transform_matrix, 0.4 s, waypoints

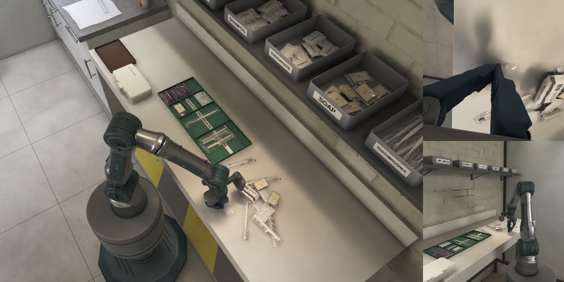R 337 -303 14, 5 -1 -100, 100 -2 5, 0. Base. Camera -62 -843 1422, 32 49 -81, 84 -55 0
matrix: 0.016 0.998 0.055 0.337 1.000 -0.016 -0.006 -0.303 -0.005 0.055 -0.998 0.014; gripper: 0.000
base: 0.000 0.000 0.000

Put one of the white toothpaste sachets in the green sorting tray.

matrix: 0.019 0.999 0.039 0.339 1.000 -0.019 0.000 -0.305 0.001 0.039 -0.999 0.018
